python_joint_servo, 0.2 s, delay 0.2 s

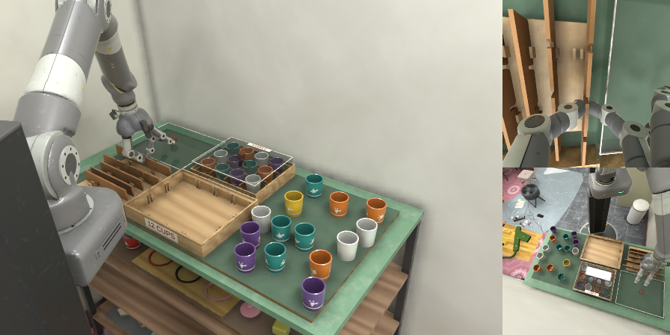R joints -7 55 11 86 -34 42 46, 689 140 77, 11 -6 -99, 89 -44 12, 0, tips 0 -12 175, 30 107 171, 0 11 177, -30 107 171. Torso joints 847. Base. Camera -530 -535 835, 83 21 -52, 22 -98 -5
arm.servo_j([-0.123, 0.952, 0.189, 1.505, -0.589, 0.737, 0.811])
arm.gripper.move(0.000)
arm.move_thumb(0.000, -0.012, 0.175)
arm.move_index(0.030, 0.107, 0.171)
arm.move_middle(0.000, 0.011, 0.177)
arm.move_ring(-0.030, 0.107, 0.171)
torso.move(0.847)
base.move(0.000, 0.000, 0.000)

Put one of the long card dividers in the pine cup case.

arm.servo_j([-0.085, 0.829, 0.198, 1.623, -0.572, 0.742, 0.781])
arm.move_thumb(0.000, 0.008, 0.165)
arm.move_index(0.030, 0.109, 0.170)
arm.move_middle(0.000, -0.020, 0.160)
arm.move_ring(-0.030, 0.109, 0.170)
